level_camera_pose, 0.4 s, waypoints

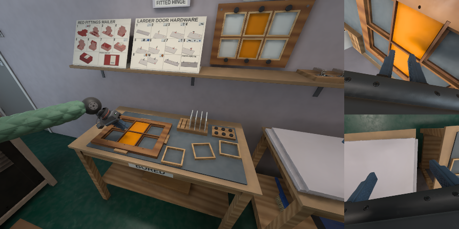R 600 279 279, 0 100 0, -99 0 10, 110. L -282 469 601, 58 79 19, -81 54 22, 28. Base. Head 6 32. Camera 565, 0 53 85, 100 0 0
R650570320500600500401500510110 L430617400558579519419554522028 B500500500 E500500

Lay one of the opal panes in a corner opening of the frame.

L465611410540589524409534525028 B500500501
